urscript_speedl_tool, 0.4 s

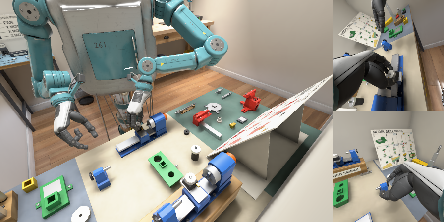R -254 360 335, 63 76 -14, -22 0 -97, 20, tips 16 23 125, 15 72 125, 7 44 74. L -128 422 477, 0 100 1, 32 -1 95, 23, tips 15 -29 124, 25 -67 125, 5 -67 125. Base. Camera 503, -2 61 80, 100 3 0

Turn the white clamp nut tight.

speedl(in_tool([0.000, 0.000, 0.000, 0.00, 0.00, 0.00]), a=5) # right
rq_move(201) # right
set_thumb([0.000, 0.000, 0.000]) # right
set_index([0.000, 0.000, 0.000]) # right
set_middle([0.000, 0.000, 0.000]) # right
speedl(in_tool([0.000, -0.001, -0.001, -0.01, 0.00, -1.51]), a=5) # left
rq_move(210) # left
set_thumb([-0.001, -0.006, 0.002]) # left
set_index([-0.002, 0.012, 0.000]) # left
set_middle([0.002, 0.007, 0.001]) # left
set_base([0.000, 0.000, 0.000])
